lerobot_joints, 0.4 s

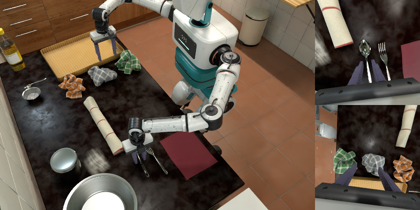R joints 105 51 -94 96 -80 96 -50, 478 -271 929, 0 0 -100, 100 8 0, 82. L joints 85 45 -95 72 89 -82 -63, 555 327 773, 0 1 -100, -100 0 0, 32. Torso joints 274. Base. Camera 755 910 1897, -29 -57 -77, -89 45 0
{"right_j1.pos": 105.0, "right_j2.pos": 50.8, "right_j3.pos": -94.4, "right_j4.pos": 95.8, "right_j5.pos": -79.7, "right_j6.pos": 96.3, "right_j7.pos": -49.6, "right_grip.pos": 64, "left_j1.pos": 85.5, "left_j2.pos": 44.6, "left_j3.pos": -95.0, "left_j4.pos": 72.1, "left_j5.pos": 89.3, "left_j6.pos": -81.6, "left_j7.pos": -62.6, "left_grip.pos": 25, "t1.pos": 273.7, "forward.pos": 0.0, "left.pos": 0.0, "turn_left.pos": 0.0}

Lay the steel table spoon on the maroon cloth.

{"right_j1.pos": 105.0, "right_j2.pos": 50.8, "right_j3.pos": -94.4, "right_j4.pos": 95.8, "right_j5.pos": -79.7, "right_j6.pos": 96.3, "right_j7.pos": -49.6, "right_grip.pos": 64, "left_j1.pos": 85.5, "left_j2.pos": 44.6, "left_j3.pos": -95.0, "left_j4.pos": 72.0, "left_j5.pos": 89.3, "left_j6.pos": -81.6, "left_j7.pos": -62.6, "left_grip.pos": 0, "t1.pos": 273.7, "forward.pos": -0.1, "left.pos": 0.0, "turn_left.pos": 0.0}
